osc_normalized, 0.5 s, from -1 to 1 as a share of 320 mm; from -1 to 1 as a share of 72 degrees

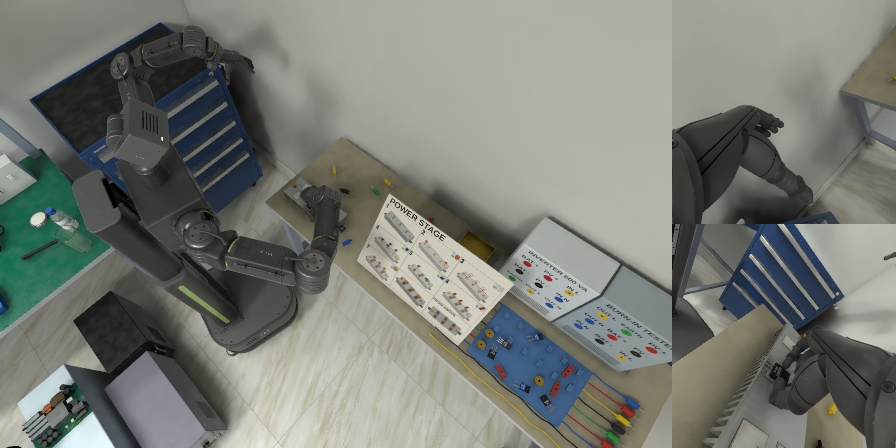R 428 -121 45, 6 11 -99, -23 97 9, 8, tips 14 24 91, 15 52 92, 6 37 54, -8 35 49, -18 35 44. L 448 331 312, 0 0 -100, -100 0 0, 81, tips 13 10 103, 18 -89 104, 3 -90 105, -11 -90 102, -24 -88 86. Base. Camera 180 -802 1211, 21 42 -88, 83 -55 -7

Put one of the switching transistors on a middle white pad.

[0.002, -0.001, -0.005, 0.000, 0.000, 0.000, 0.79, -0.001, -0.013, 0.007, -0.002, 0.018, 0.006, 0.000, 0.000, 0.000, 0.000, 0.000, 0.000, 0.000, 0.000, 0.000, 0.000, 0.000, 0.000, 0.000, 0.000, 0.000, -1.00, 0.000, 0.000, 0.000, 0.000, 0.000, 0.000, 0.000, 0.000, 0.000, 0.000, 0.000, 0.000, 0.000, 0.000, 0.000, 0.000, 0.000, 0.000]
